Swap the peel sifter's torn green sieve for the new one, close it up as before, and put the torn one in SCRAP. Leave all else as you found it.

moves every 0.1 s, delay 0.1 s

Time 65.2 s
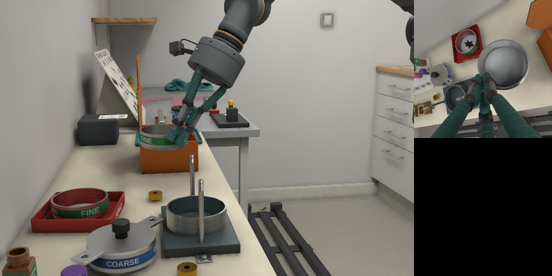C513 R485545454453585474450499587006e568451482

R520480456499490499500
R521487454499490499500
R522490452499490499500
R522493452499490499500
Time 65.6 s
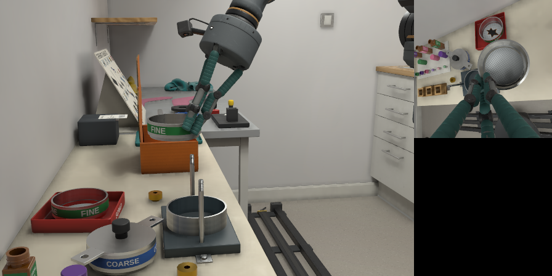C513 R493539436458585468439500580006e572445475

R522499454498490500500
R521507456498491500500e505505484
R517520464499492501500e500515483
R512531474500492502500e497521485
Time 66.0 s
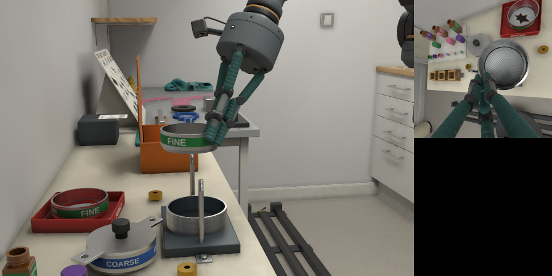C513 R502543418463584461429501571006e573447467

R506531486500495501500e497523490
R502524496500498501500e498517495
R501512500e499510498
R500504501e501503500
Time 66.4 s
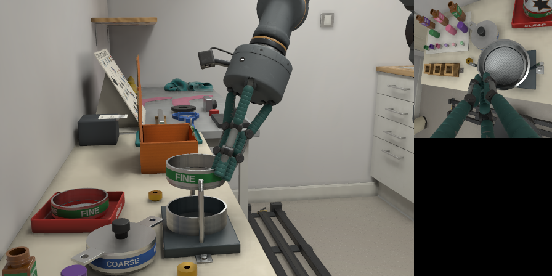C513 R504554414463584459426500567006e572454464

hold
hold
R500507500499500497500
R500515499498500495500
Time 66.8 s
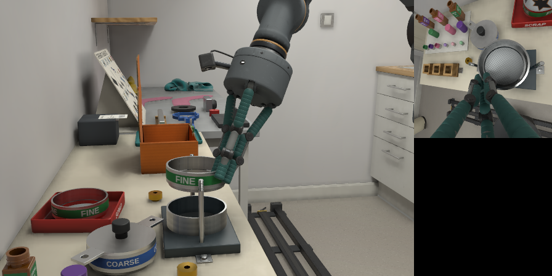C513 R504556414466584458426503567006e570455464

R499518498497500494500
R499515498497500495500
R499511500
R500508500
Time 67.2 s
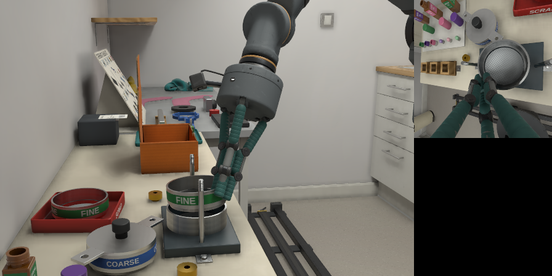C513 R503562413471585456426510567006e566461464

R499504501
R497502503
R497503503502500502500
R500504500503500504500
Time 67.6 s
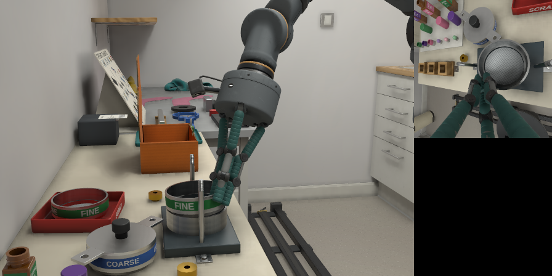C513 R503564413469585457426507567006e566462464

R501505500503500504500
R501504500502500503500
R501503500501500501500
hold
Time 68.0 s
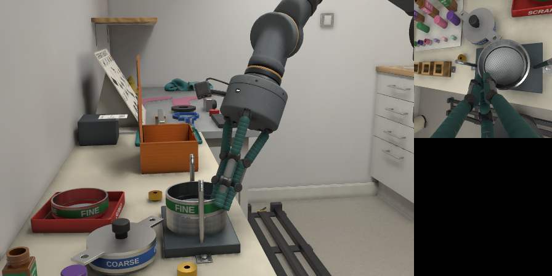C513 R503565413466585459426502567006e568462462

R500501500
hold
R500501500500500500513
hold
hold
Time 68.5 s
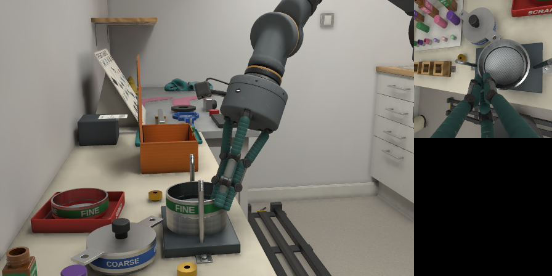C513 R503565413466585460426502567012e567463462

hold
R500498500
R500489500
R499478499501499500500
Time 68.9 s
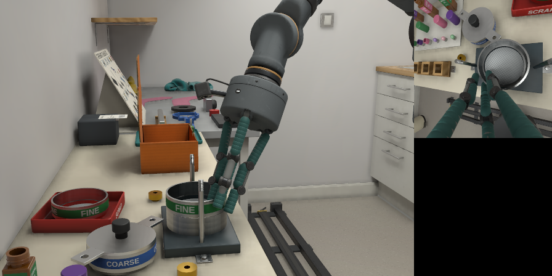C513 R503563413466585459426502567019e568461463

R496468498504493501500e497473502
R490464495509486503540e492473498
R480472490514479502540
R468484486519473501540
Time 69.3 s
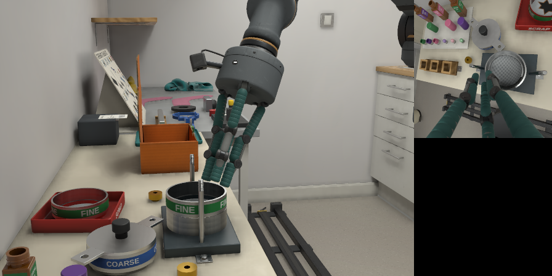C513 R500550412470587462417495555022e563451461

R459499484522470500540
R457507483522469498540
R461511484520469497540
R464514485518470496540
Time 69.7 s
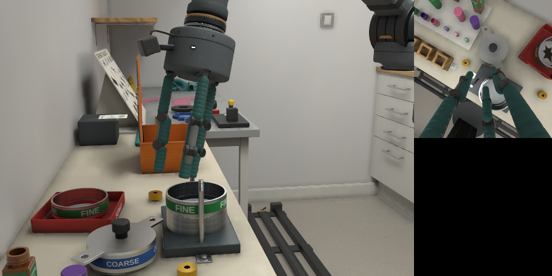C513 R481550405488598483401488503059e539460444

R468516487514473496540e457542455
R472519488511475496540
R476521491509476497540
R484521492505483498533
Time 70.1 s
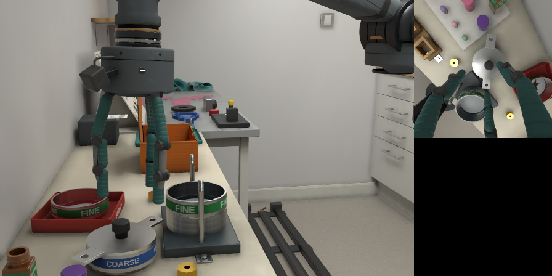C513 R469558400500600498407499464095e523478425

R491520495502491500500
R495512500501496501500
hold
hold
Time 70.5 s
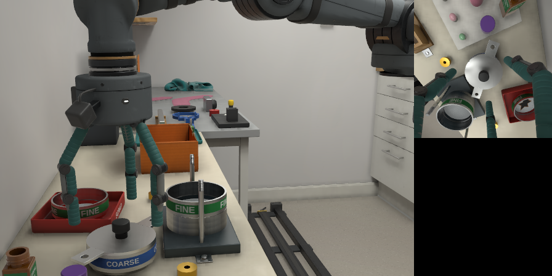C513 R466563400500600500410500456119e520484421

R500500498
hold
hold
R500509500
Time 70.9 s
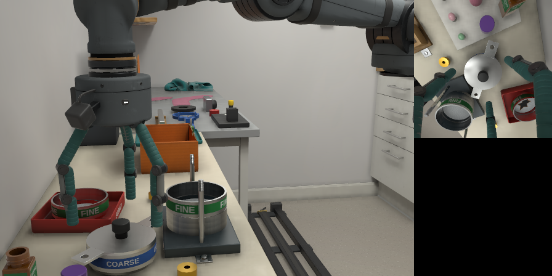C513 R466563399500600500410500456119e520484421

R500518499
R500525499
R499526500
R500520500
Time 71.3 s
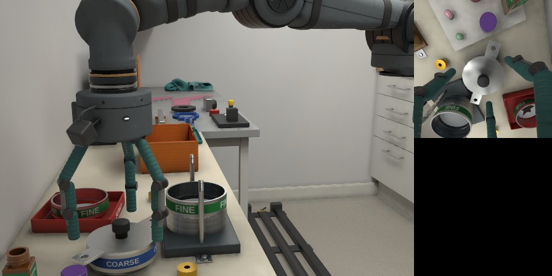C513 R466573399500600500410501456119e520490421

R500511500
R500505500
hold
R499500500
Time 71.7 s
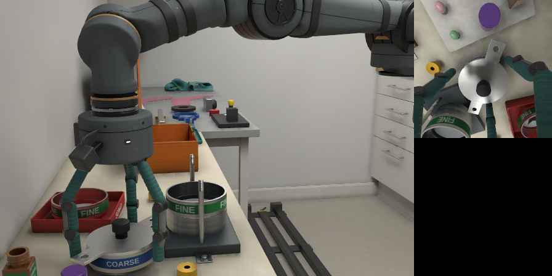C513 R466576399500600500410500456119e520491421

R499500500500500500472
hold
R500501500
hold
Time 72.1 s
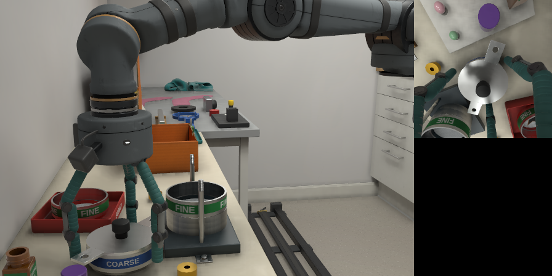C513 R466576399500600500410500456107e519492421

hold
hold
hold
hold
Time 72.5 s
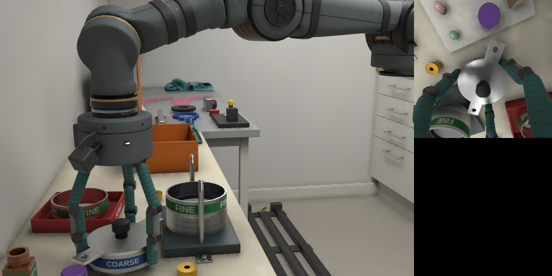C513 R466577399500600500410500456098e519492421

hold
hold
R500487500500499500500
R502473502500496500500
R508461507500486500500
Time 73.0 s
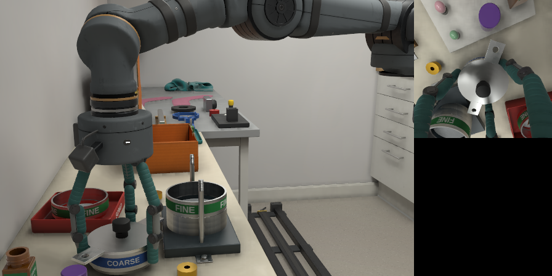C513 R466573399500600500411500454098e520488422

R515456514500477500500
R523461524500474500500
R531472531500473500500e524458535
R536482535500473499500
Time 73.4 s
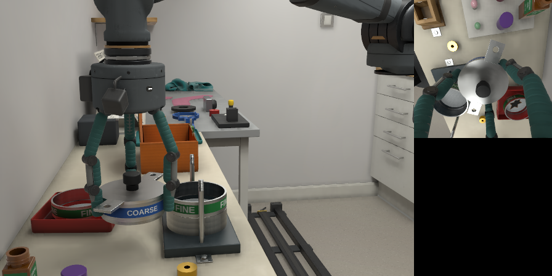C513 R476556408498600500436499424098e529468433

R536489535500475498500
R529494527500482498500
R520497518500490499500
R510498509
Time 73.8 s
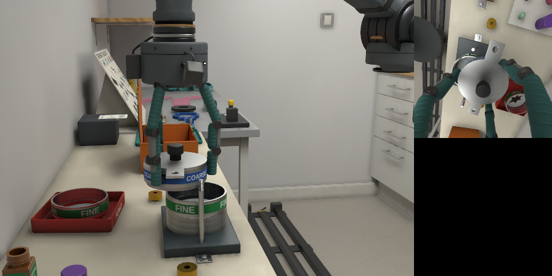C513 R488553420499600500458499409098e538458445

R503499503501499499500
hold
hold
hold
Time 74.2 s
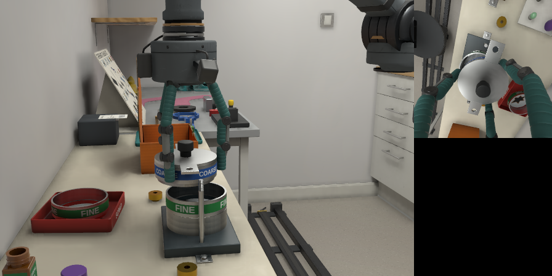C513 R489553421500600501460501408098e538457445

R508502501499500501500
R515506501
R512510502
R504511500
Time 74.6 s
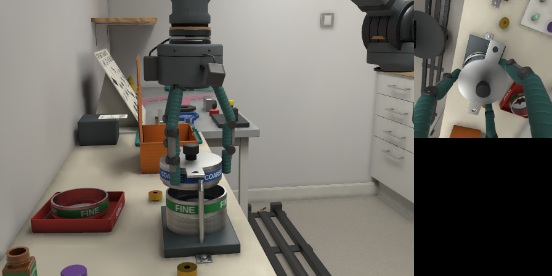C513 R493555421499600500460499408098e541456446

R498510499
R497506499
R500502499
R501500499
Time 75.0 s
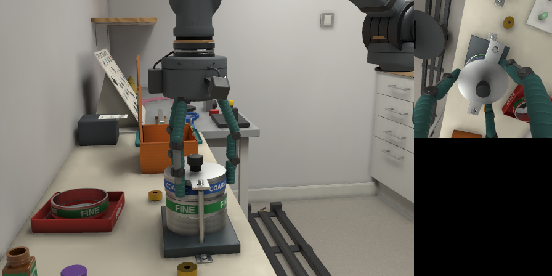C513 R493559421500600500460500408098e540458446

R503500500
R503500501
R501500503
R499501503
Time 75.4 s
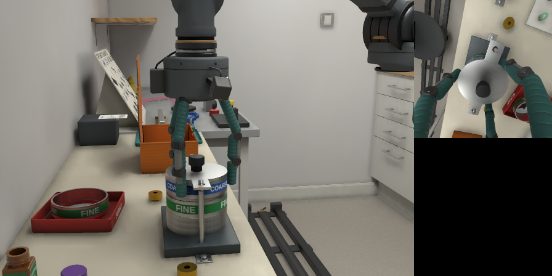C513 R494559421499600499460499408098e541458446

R497501501
R497500499
R500501499
R501503499
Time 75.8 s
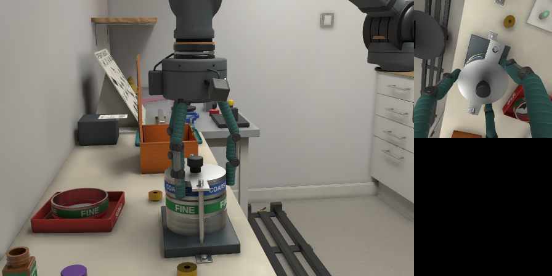C513 R493559421500600500460500408098e540458446

R502502500
hold
hold
R501499499
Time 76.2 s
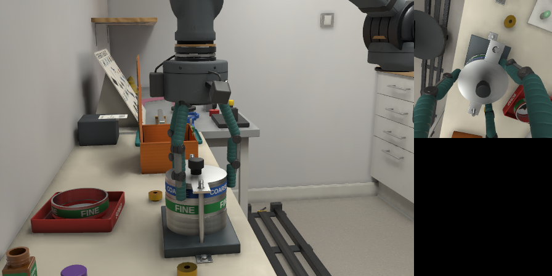C513 R494560421500600500460500408098e540458446

R500499499500499500500
hold
R500500500
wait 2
R500501500500500500514
hold
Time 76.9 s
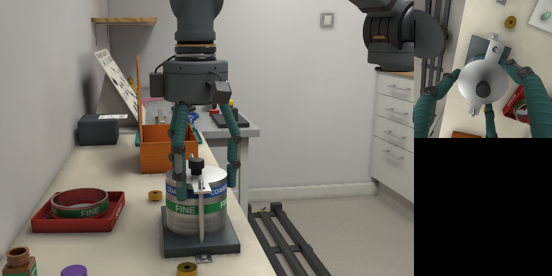C513 R494560421500600500461500408098e540459445

hold
hold
hold
hold
